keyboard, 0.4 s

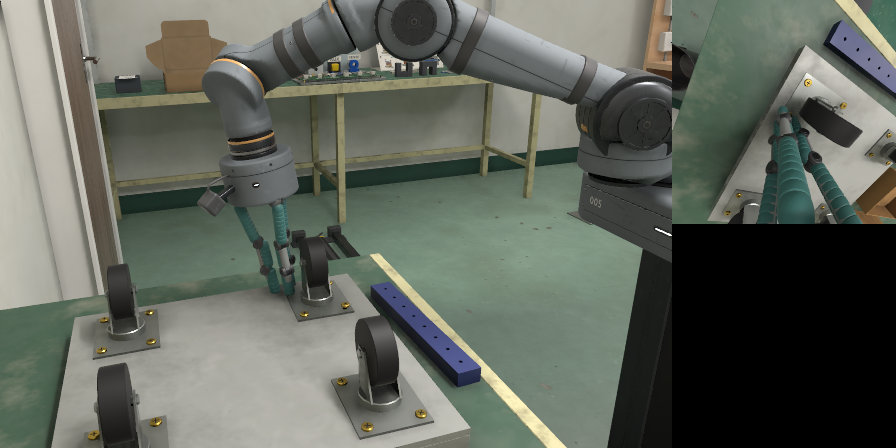R -85 389 780, 15 99 0, 99 -15 3, 14. Base. Camera 1215, -1 36 93, 100 2 0

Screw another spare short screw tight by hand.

> d1 w4 e25 x14
